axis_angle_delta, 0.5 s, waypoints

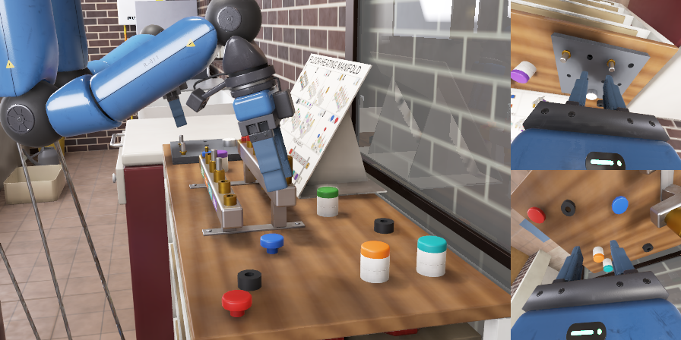R 423 -325 1044, 24 -9 -97, 34 94 0, 52. L 335 473 997, 26 -1 -97, 1 100 -1, 30. Base. Camera 245 -1114 1261, 17 95 -25, 98 -19 -2

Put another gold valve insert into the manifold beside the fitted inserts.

right position: 0.0 0.0 0.0
left position: -0.2 3.3 -1.8; rotation: 0.71 -0.21 0.68 0.6
base: -0.1 -0.1 0.0
